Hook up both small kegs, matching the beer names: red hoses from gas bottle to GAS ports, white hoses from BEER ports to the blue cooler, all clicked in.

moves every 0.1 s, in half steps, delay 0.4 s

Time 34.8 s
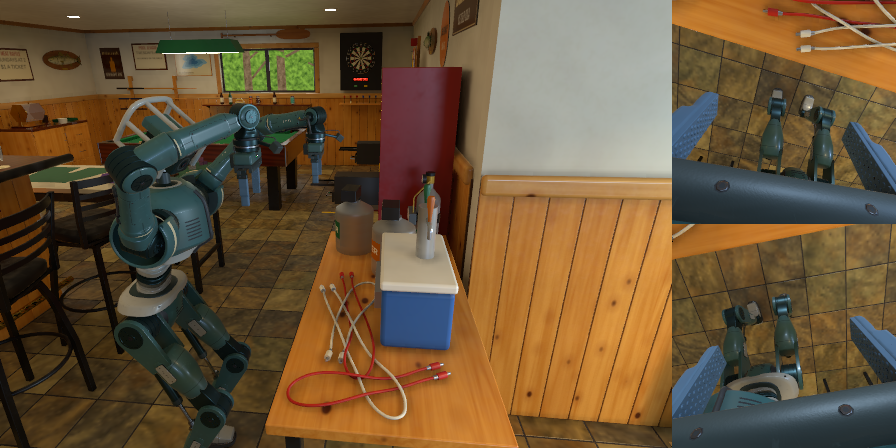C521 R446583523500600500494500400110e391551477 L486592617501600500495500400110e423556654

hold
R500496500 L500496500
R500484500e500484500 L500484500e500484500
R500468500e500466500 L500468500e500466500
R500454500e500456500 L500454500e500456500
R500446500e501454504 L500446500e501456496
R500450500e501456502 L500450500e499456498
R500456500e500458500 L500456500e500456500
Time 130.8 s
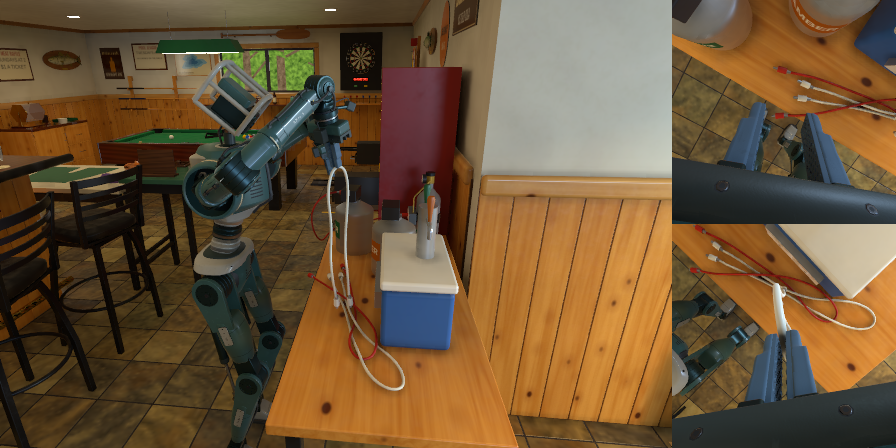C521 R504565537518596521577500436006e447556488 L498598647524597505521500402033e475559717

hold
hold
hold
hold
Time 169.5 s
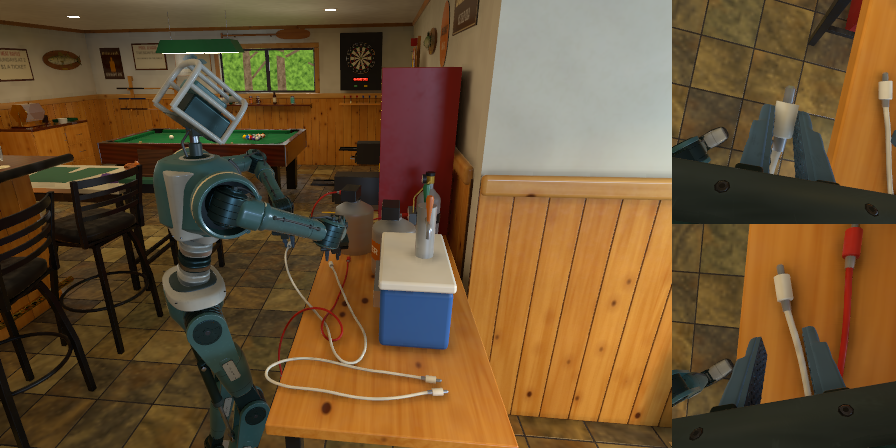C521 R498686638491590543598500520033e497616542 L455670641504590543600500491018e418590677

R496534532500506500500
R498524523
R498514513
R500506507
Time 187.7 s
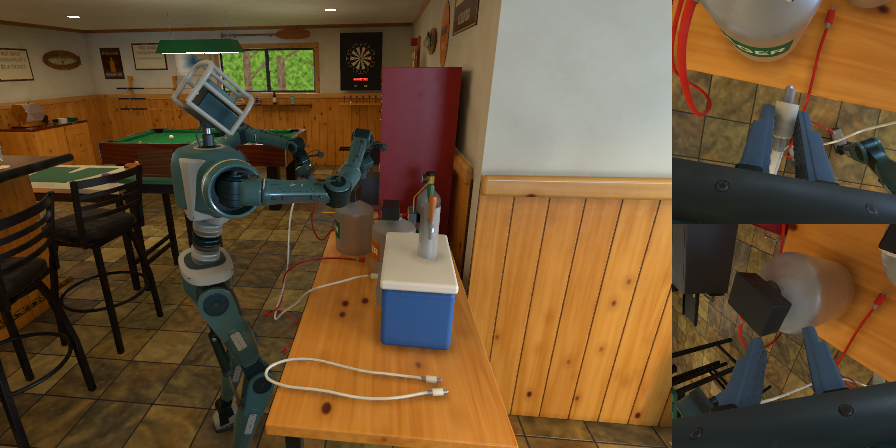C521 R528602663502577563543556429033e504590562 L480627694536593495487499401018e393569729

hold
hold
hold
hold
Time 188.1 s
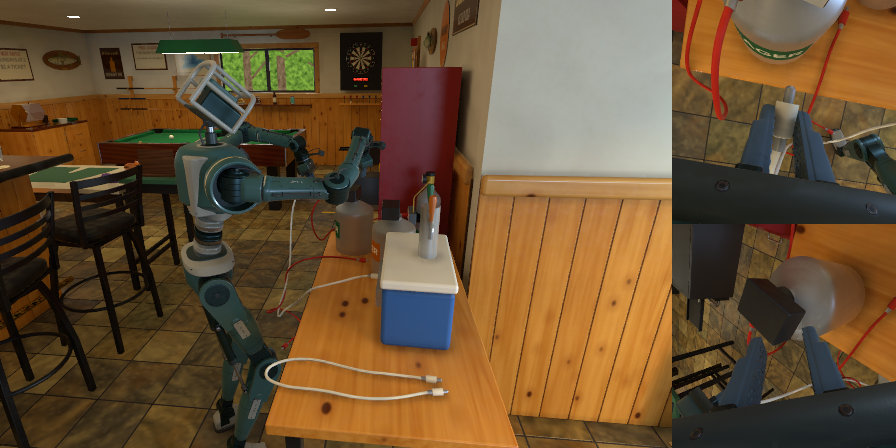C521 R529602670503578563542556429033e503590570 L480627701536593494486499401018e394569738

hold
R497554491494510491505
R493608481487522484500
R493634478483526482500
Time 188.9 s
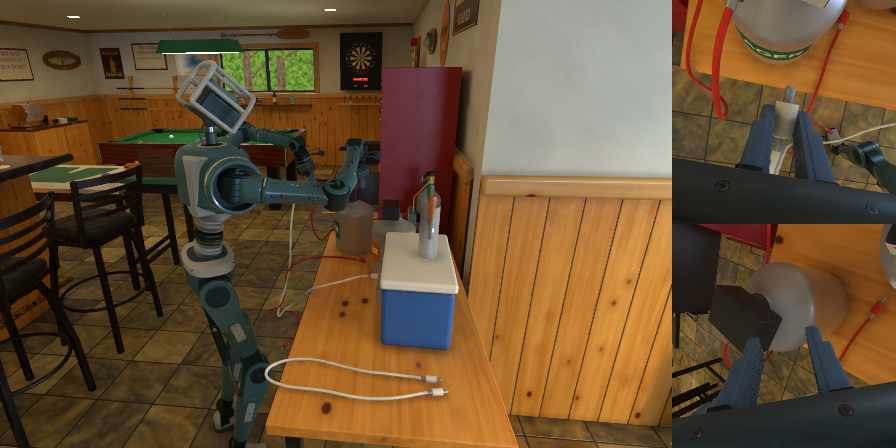C521 R528617667515581557538549422038e503594567 L480627701536593495486499401018e394569739

R492632487478522493500
R494632491478522497500
R494632494476520501500e478544552
R493630496476520504500e475540560
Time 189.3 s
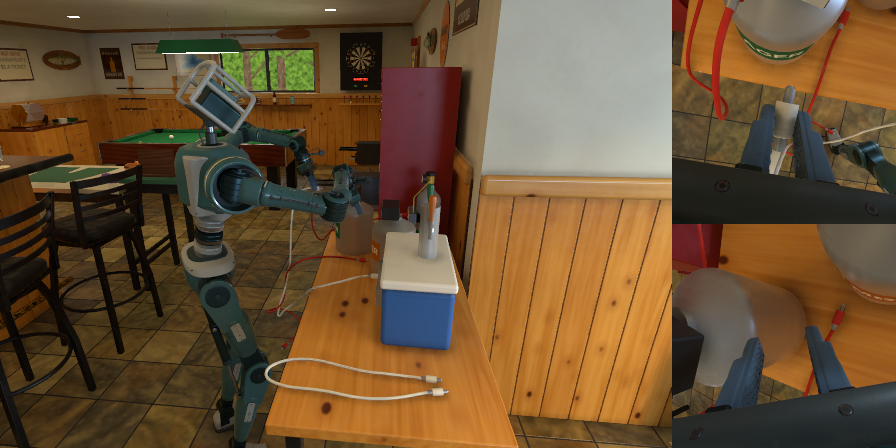C521 R526644663533584542528533410038e501603565 L480627701536593495486500401018e395569739

R495622497480520506500e469540561
R497578498487512506500
R498526499494504501500
hold
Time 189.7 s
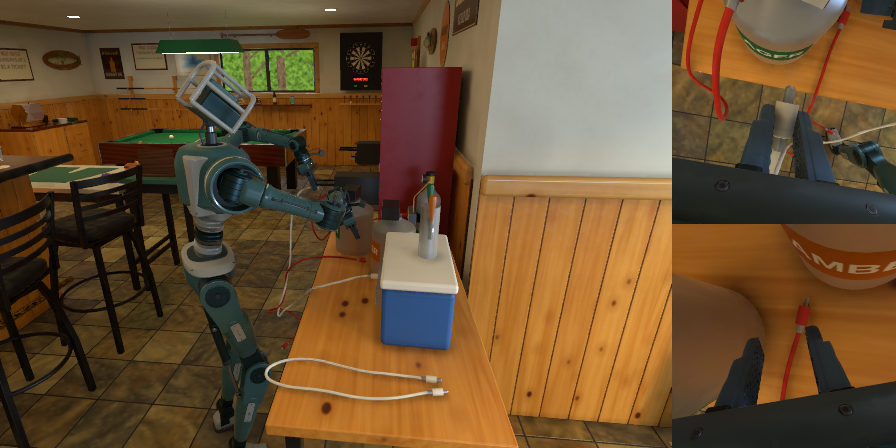C521 R525672661539589521515517403038e497613573 L480627701536593495486500401018e395569739

R498498499500500500500
R502506501
R517536507501500503500
R531566511502498504500
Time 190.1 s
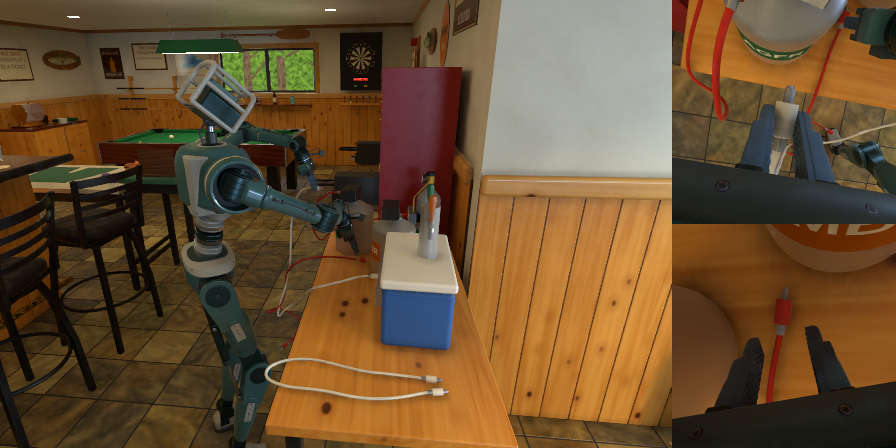C521 R524686660539592511507509401038e493619582 L480627701536593495486499401018e395569739

R531566508
R522544507502498501500
R512524503
R508514503
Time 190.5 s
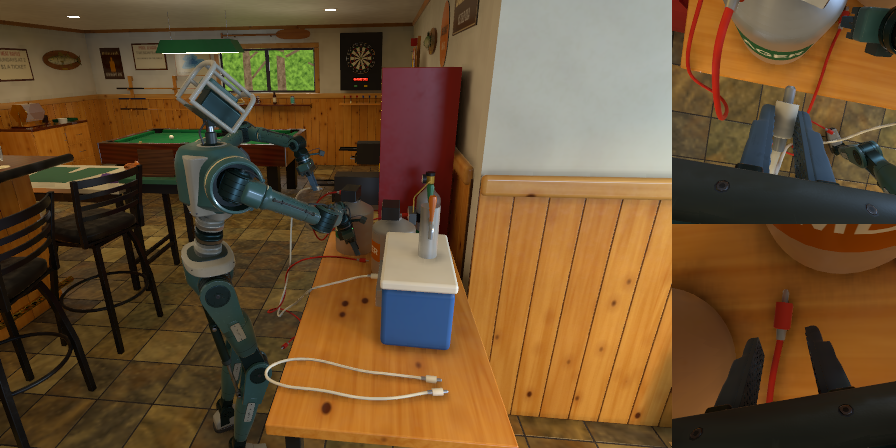C521 R525689661538592511507509401038e492620583 L480627701536593495486500401018e395569739

hold
R502502501500500500462
hold
hold
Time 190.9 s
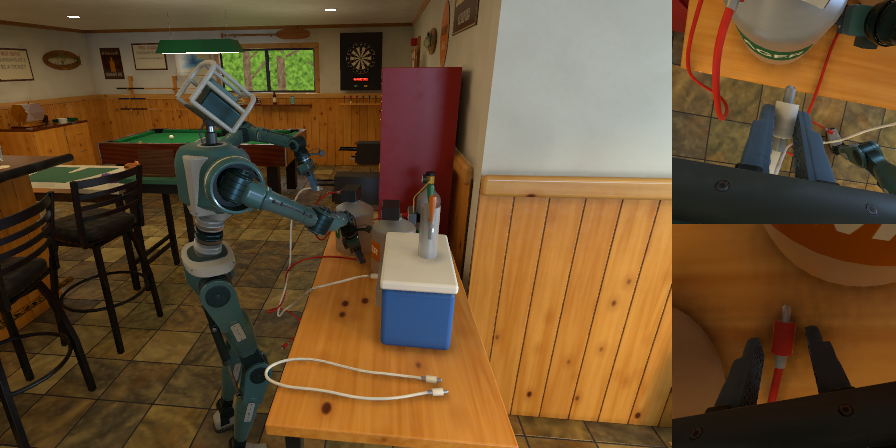C521 R530699662536592512508510401038e488623588 L480627701536593495486500401018e395569739

hold
hold
hold
R498494499
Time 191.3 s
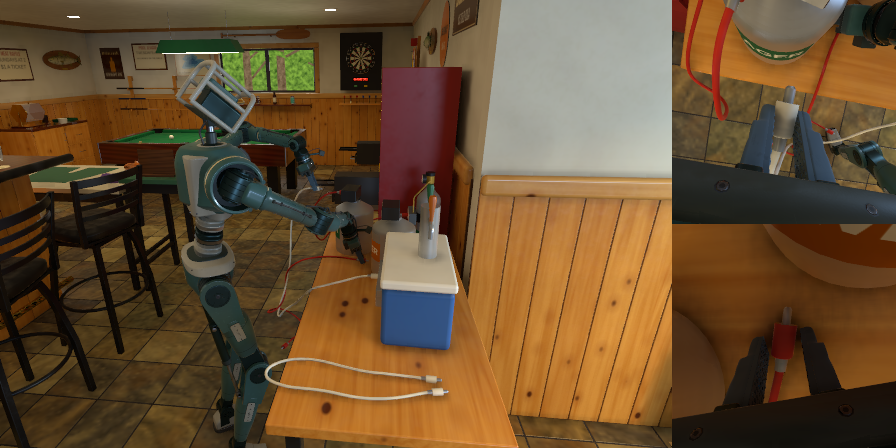C521 R530700662536592512508510401025e488624589 L480627701536593495486499401018e395569739

R492468495
R487438491500502500500e527476470
R485416483499508497500e532466466
R485408476499516494500e529464467
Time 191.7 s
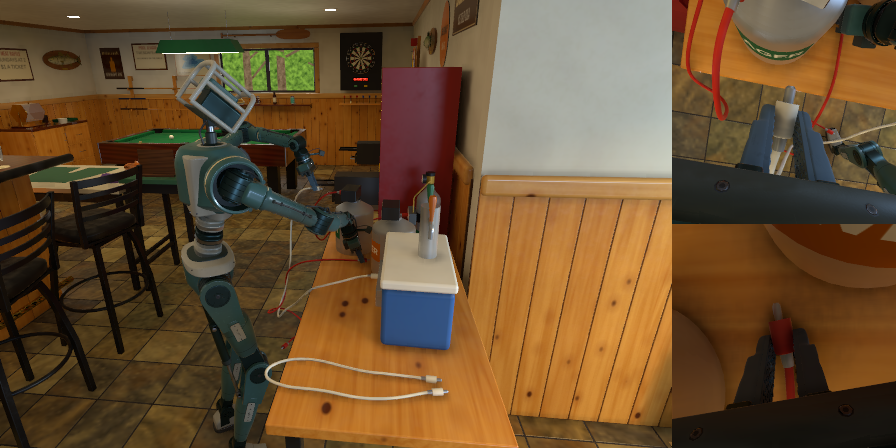C521 R530700662536592512508510401017e488624589 L480627701536593495486499401018e395569739

R488402468497522493500
R488400463496524492500
R489400466496524492500
R490398472494522494500 L503500499
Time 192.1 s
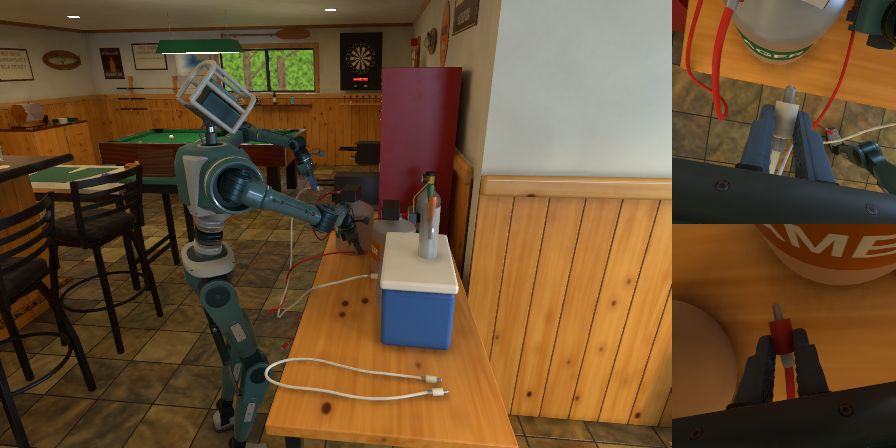C521 R528686660538592511504510401017e492620583 L480627701536593495486499401018e395569739

R493396481494516498500e517450504 L516510498500506500500
R494394494494510501500 L529520495500512500500
R498396511494504506500 L536524493502514501500
R502400525493498510500 L539524492500514500500
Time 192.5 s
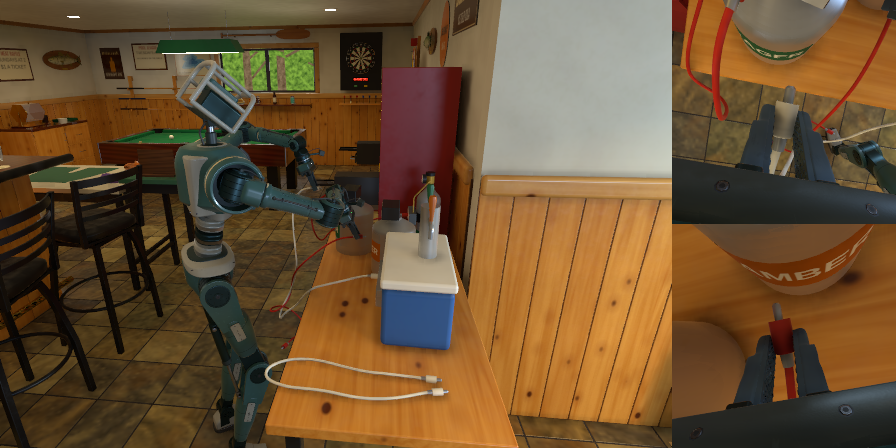C521 R525665653545589502488508401017e497613577 L481627701536593495486499401018e395569739

R512412532494494513500 L539522492500514500500
R524430533497492512500 L535522494500512500500
R540472519497494508500 L522514495
R548510503
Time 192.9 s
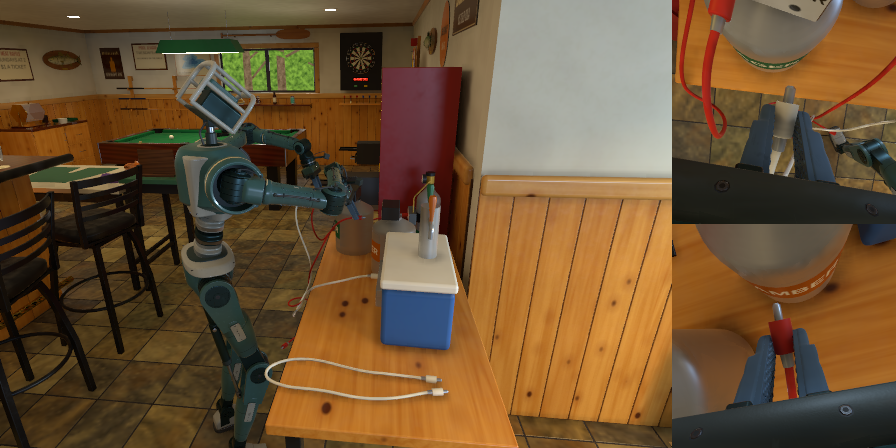C521 R524646652544590496482505402017e500603580 L486631700535593493480500402018e399571738

R533518498
R513506499
L498500499500502500500
hold
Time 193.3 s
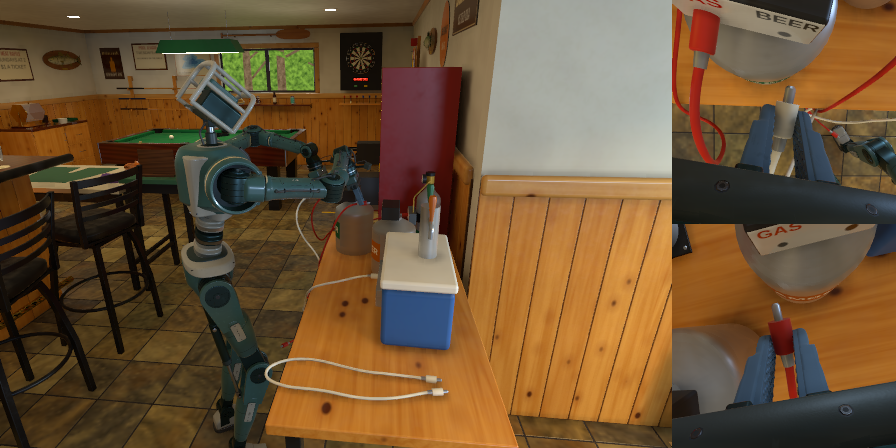C521 R530633658537593495486500401017e499594588 L493635699534593490472500404018e406573735

L500500500
R501500498
hold
hold
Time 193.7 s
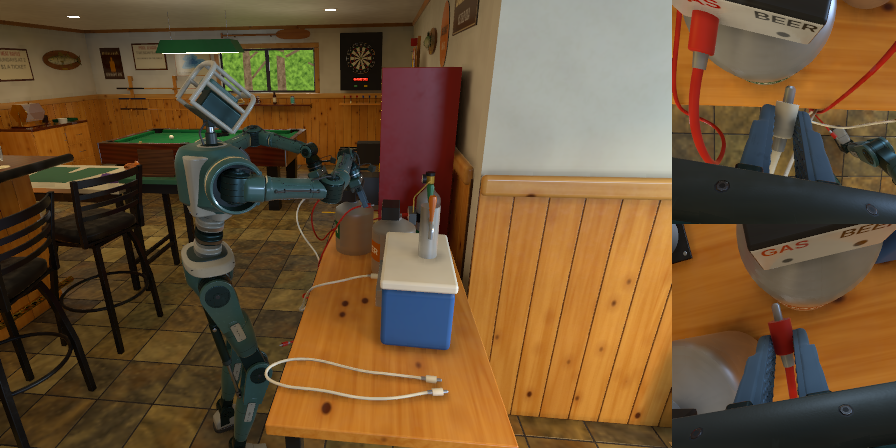C521 R534635658537593495487500401017e499595588 L493635699535593489471500404018e406573735

R499500497
hold
hold
R500498500
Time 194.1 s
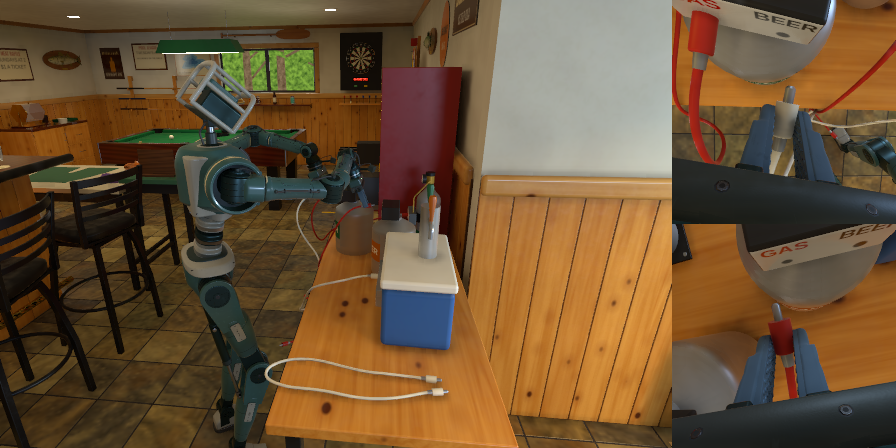C521 R534635658537593495486500401017e499595588 L493635699535593489471500404018e406573736

hold
hold
hold
hold
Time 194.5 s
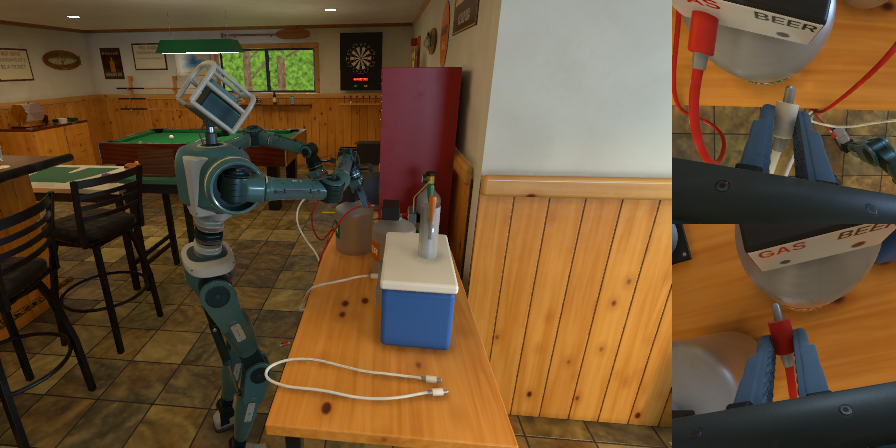C521 R534635657537593495486500401017e499595588 L493635699535593489471500404018e406573736

R510504492502498508500e504492491 L515500503
R521508483503498514500e505494484 L530502505
R530510476503498517500 L539502506
R527510477502498516500 L537502505
R523504484501500510500 L527502503
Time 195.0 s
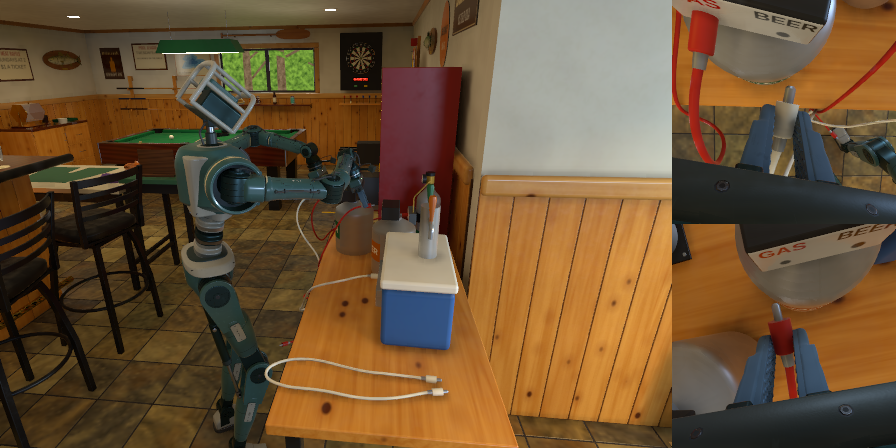C521 R534635657537593495486500401017e499595588 L493635699535593489471500404018e406573736

R519500493 L518500498
R513498499 L514500497
R510498499 L511500498
R510498499 L510500499
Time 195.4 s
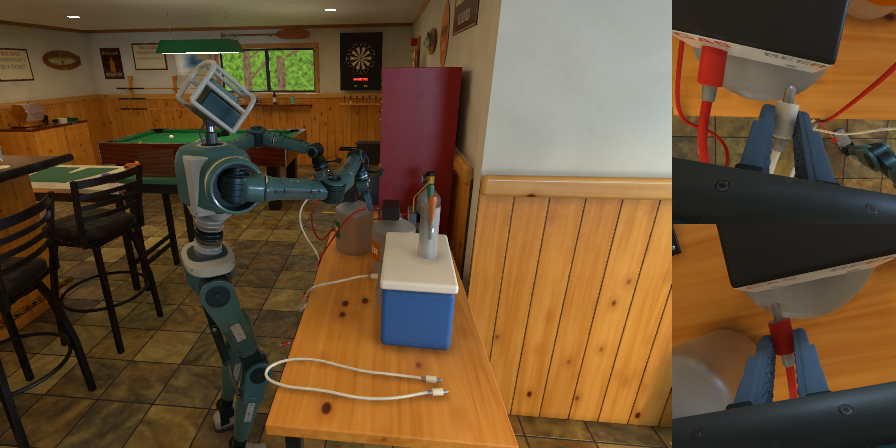C521 R539637653527596497488500401017e500594585 L500635700534593489471500404018e411574733

R511498498 L509498497
hold
hold
hold
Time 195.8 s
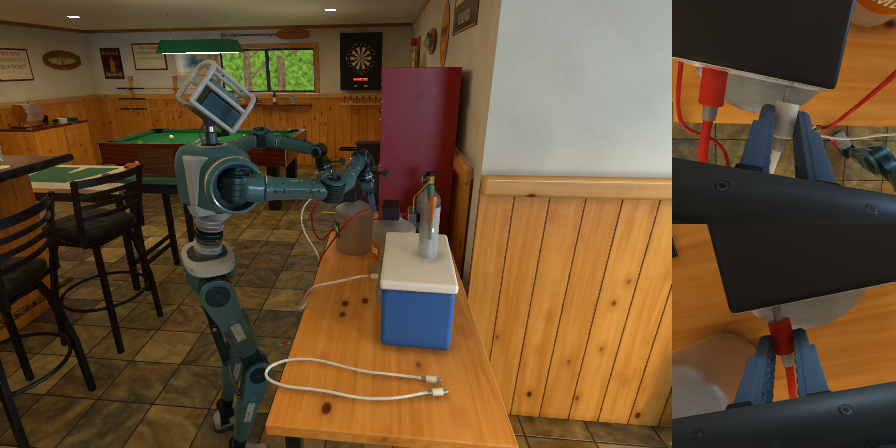C521 R542637652526597497488500401017e500594585 L503636700534593489471500404018e414574732

R510498499502500501500 L507500497
R513498499501500506500 L511500498
R514498497501500506500 L514500497
R517498497501500506500 L514500497
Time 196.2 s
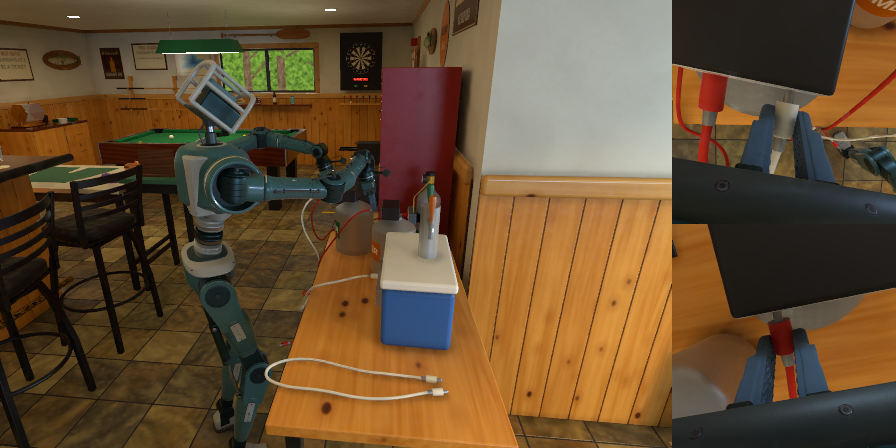C521 R543637652525597497488500401017e499594586 L504635699534593490471500404018e415575731

L511500498
hold
hold
R506500499 L503500499
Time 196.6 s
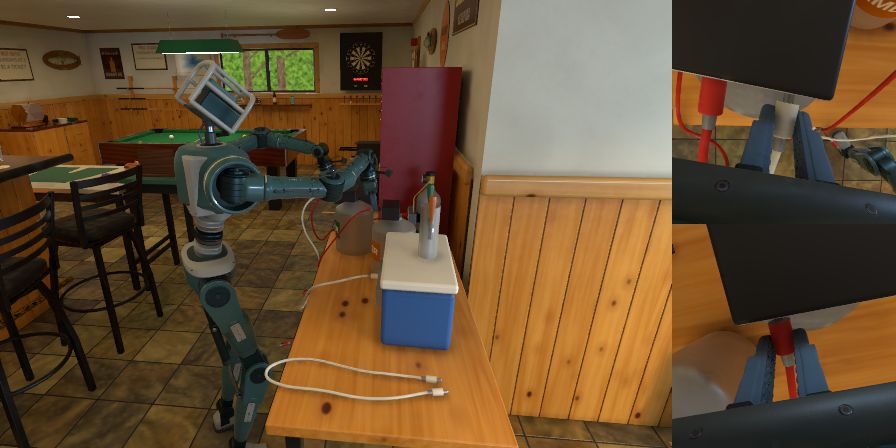C521 R543637652521598497488500401017e499593587 L504635699534594489471500404018e416575730

R498500499 L500500500
hold
L500498500
R498498499
hold
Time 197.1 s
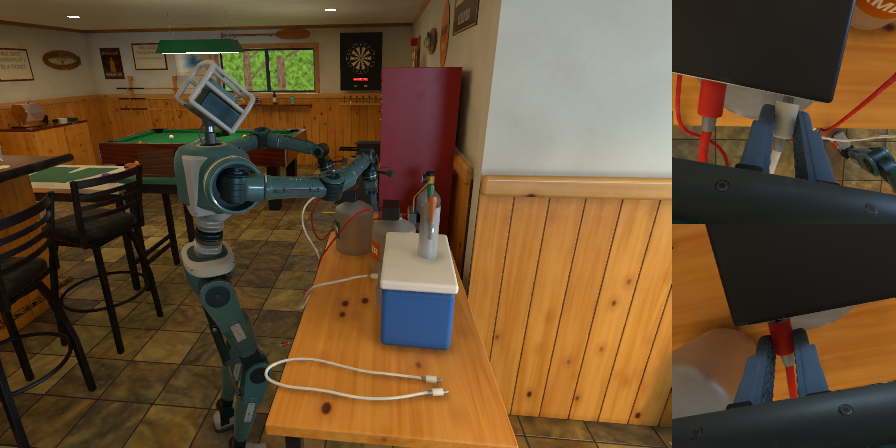C521 R543637652519598497488500401017e499593588 L505635699534594489471500404018e416575730

R498498499499500502516
hold
R497500501500500500500
hold
R498496499
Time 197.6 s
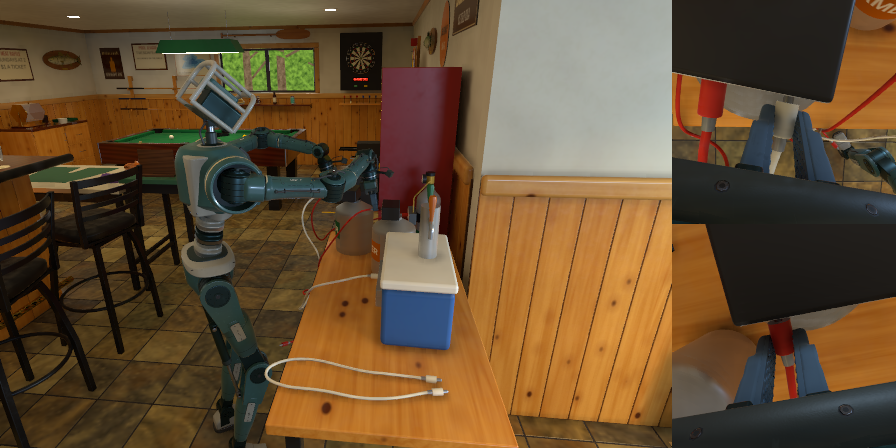C521 R543637652520598498488500401017e499593587 L505635699534593489471500404018e416575731

R496470499
R491444503503500499467
R487434520508494498500
R488438537516486494500
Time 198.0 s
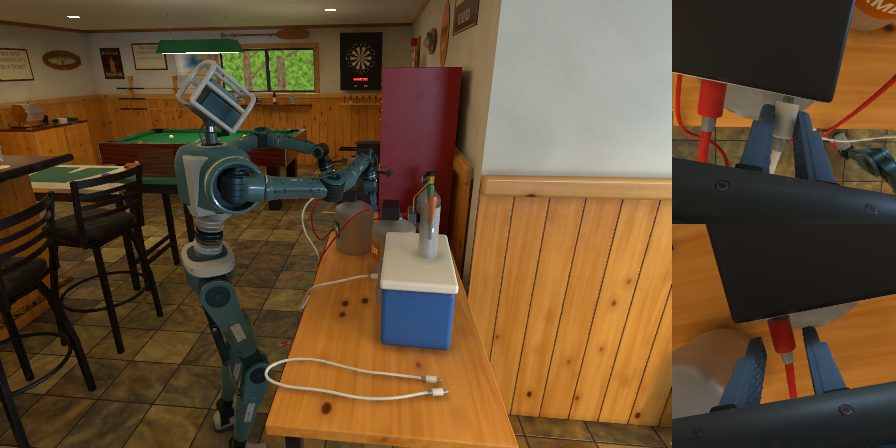C521 R543637652520598497488500401033e499593587 L505635699534593489471500404018e416575731

R487456563527476489500
R488474583537468488500
R483488587542464491500e501522491
R481490581544462495500e502526487 Le498492499
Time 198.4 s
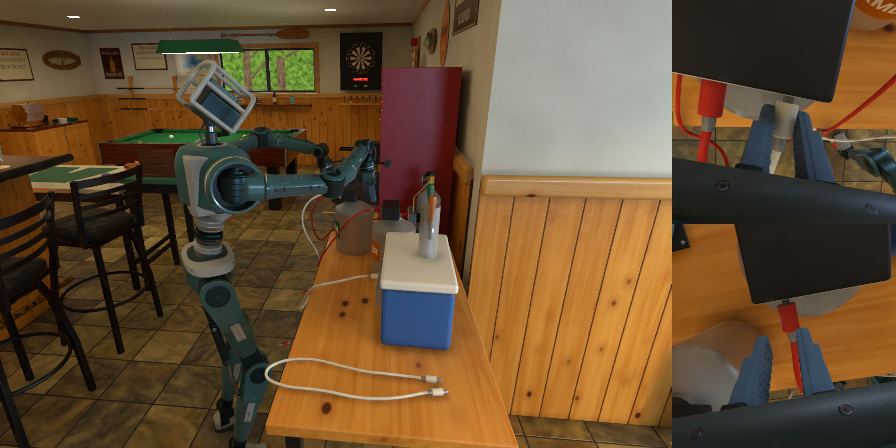C521 R541626655521598502491504401018e499589587 L505635699534593489471500404018e416575731

R477494571542460501500e500532486
R474498565540458505500
R477514561533464505500
R480526559524474504500
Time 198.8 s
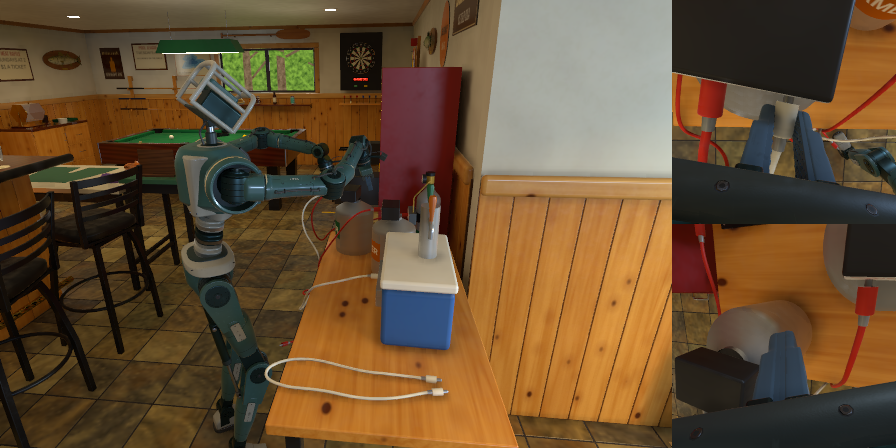C521 R539621670524593528511526404000e499591587 L505635699534593489471500404018e416575731

R487540549514486504500
R491542539
R486532525
R478514515
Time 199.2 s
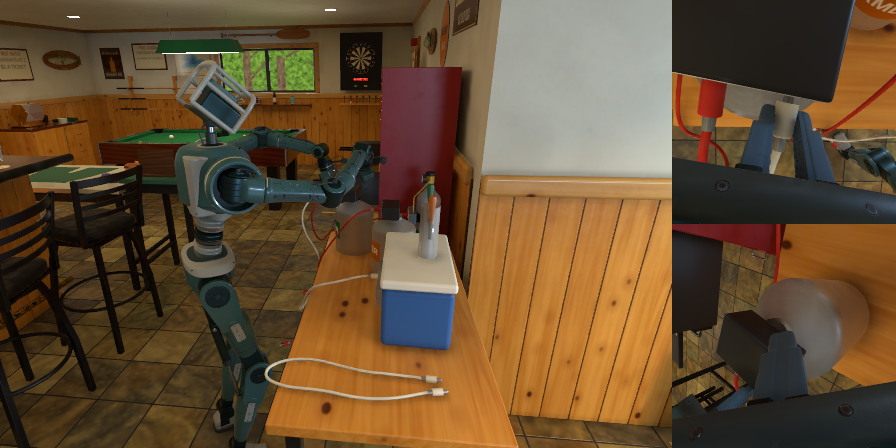C521 R533622685508580560537553424000e499597586 L505635699534593489471500404018e416574730

R484504506
hold
hold
hold
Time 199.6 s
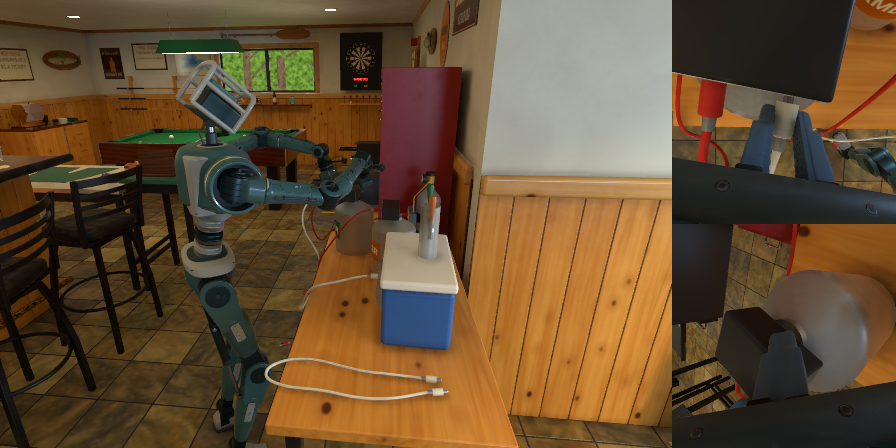C521 R531629693505577563539557428000e496602592 L505635699534593489471500404018e416574730

hold
hold
hold
hold
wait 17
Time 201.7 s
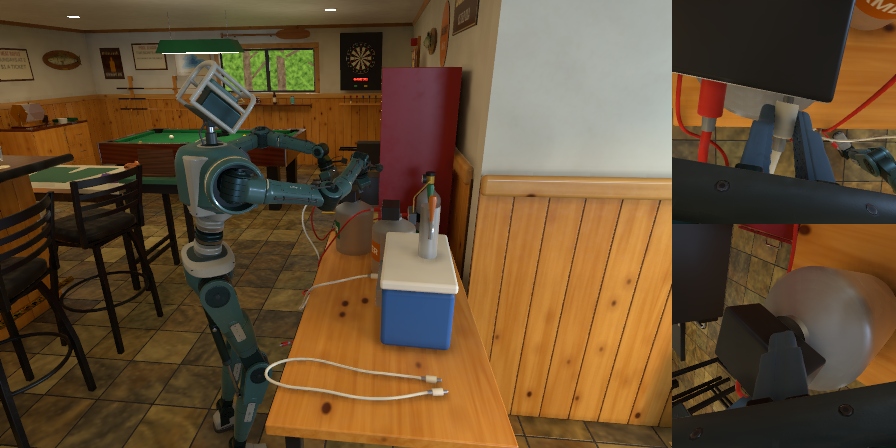C521 R530630693505577563539557427000e496603592 L505635699534593489471500404018e416574730

hold
R491500503 L506500499
R485500505 L515502495499498497500
R477500506 L523502494
R471500507 L529504493499500494500
R470500509 L526504493
R473500509
R484500506 L508500498501500496500
R495500504 L497498501501500498500
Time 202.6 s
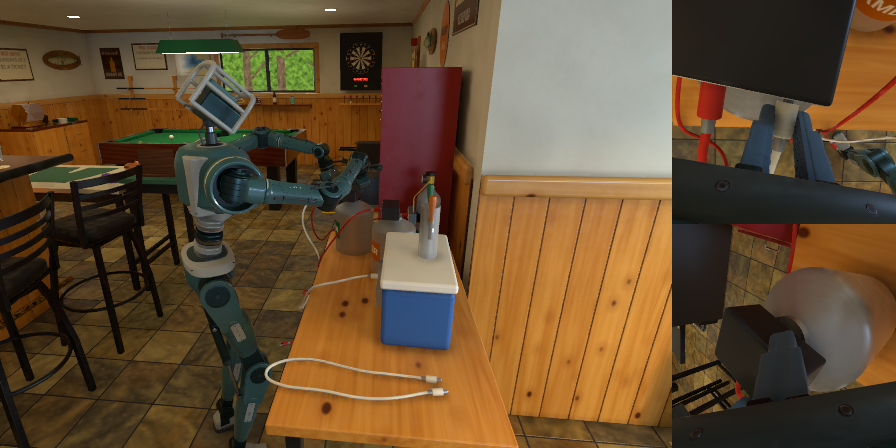C521 R530629693508577563538556426000e496603592 L506635699534593490472500404018e417574730

R499500502 L496498502
hold
hold
hold
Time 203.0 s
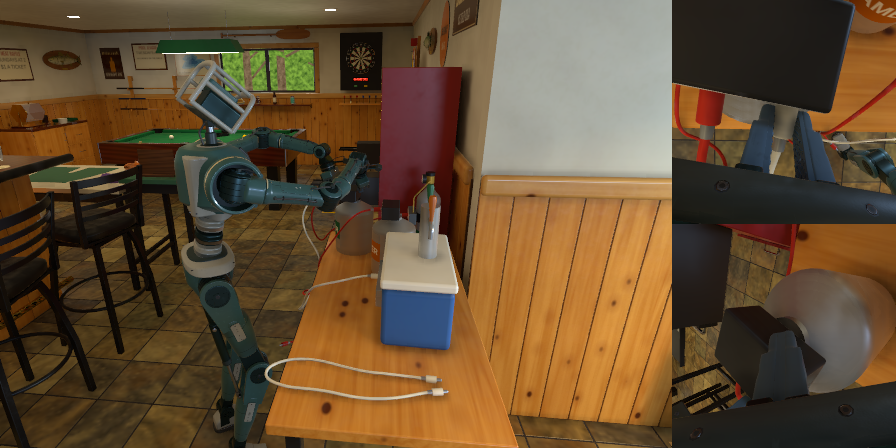C521 R530629693508577563538556426000e496603591 L506636699534593490472500404018e418574729

hold
R497498501
R496496502
hold
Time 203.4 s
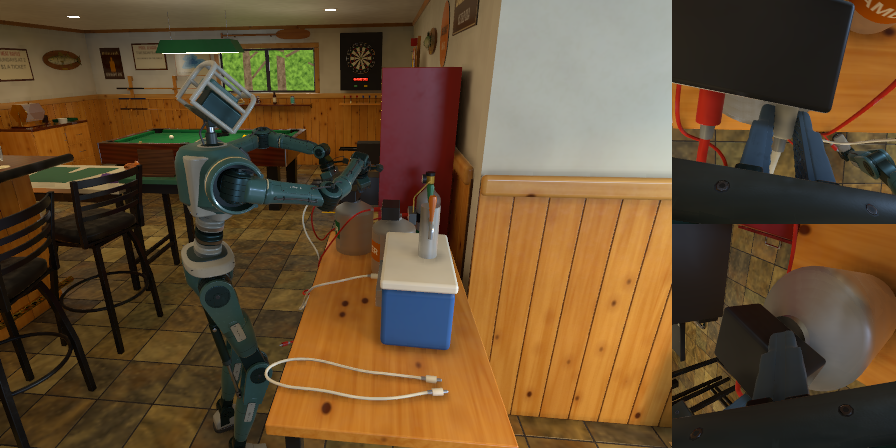C521 R530630693505577563539557427000e495603592 L506636699535593490472500404018e417574730

hold
hold
hold
hold
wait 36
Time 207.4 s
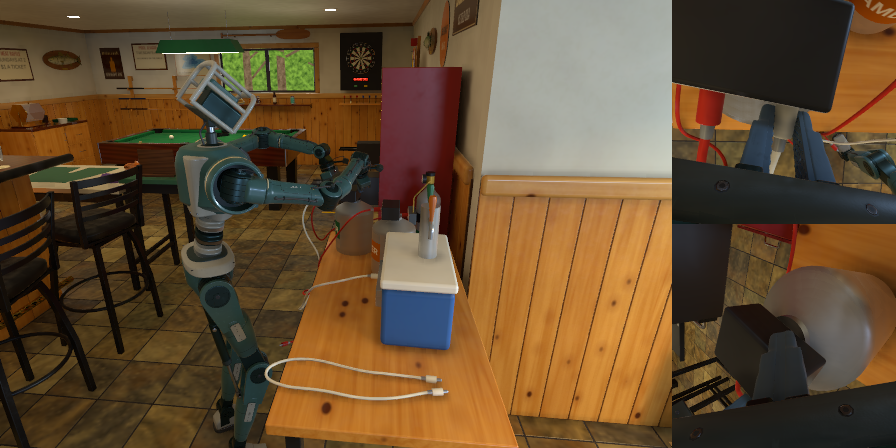C521 R530630693505578563539556427000e495602592 L506636699535593490472500404018e417574730

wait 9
L494498501500500500515
hold
hold
hold
R498490496 L497492501
R504468479 L488462504
R515448459501498498500 L488436500
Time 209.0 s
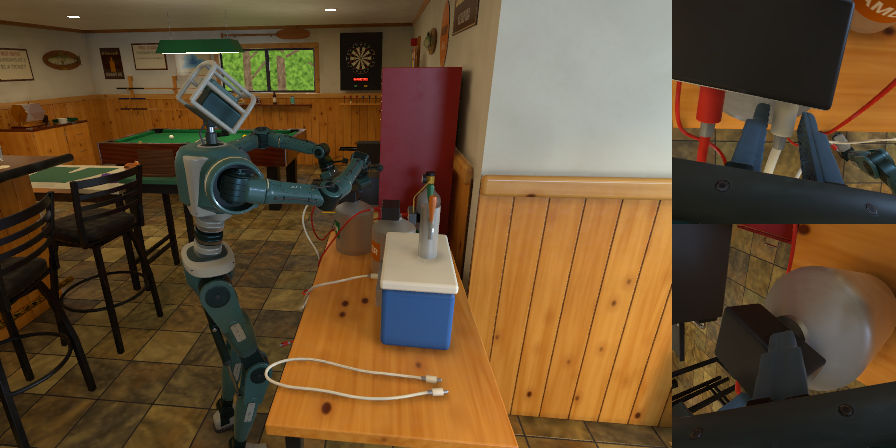C521 R530630693505578563539556427000e495602592 L506635699535593490472500404026e417574730

R532444444497496493500 L504428479499494494500e500464493
R549452436494490487500 L532438454497490491500e521464478
R569462428493482478500 L561456430496486488500
R583476421490478472500 L578476410497486486500
